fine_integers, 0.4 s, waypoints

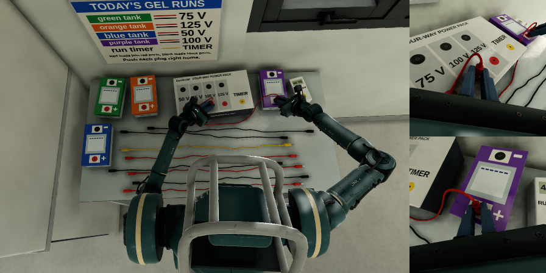R 578 -299 85, 61 39 -69, 54 -84 0, 12. L 554 12 103, 60 -65 -47, -73 -68 0, 12. Base. Camera 60 59 1193, 30 -1 -95, -4 -100 0
57764,-29905,8504,-25949,-7518,-11091,1185,55446,1199,10290,21877,-9553,13110,1185,0,0,0

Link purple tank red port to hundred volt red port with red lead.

57674,-29946,8798,-25955,-7512,-11093,2185,55414,1233,10493,21858,-9544,13156,2185,-59,-23,-1
